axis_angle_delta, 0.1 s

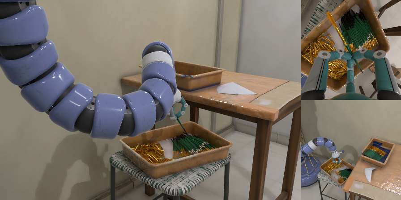R 748 -116 704, 34 0 -94, 11 -99 5, 4, tips 0 -8 132, 10 7 132, -9 3 131. Camera -122 -813 1124, 69 66 -29, 69 -72 0

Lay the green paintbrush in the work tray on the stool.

position: -2.2 0.5 -4.7; rotation: -0.15 0.91 -0.38 10.6; gripper: 0.0; thumb: 0.0 0.2 -0.2; index: -0.5 -0.4 -0.4; middle: 0.3 0.1 -0.1
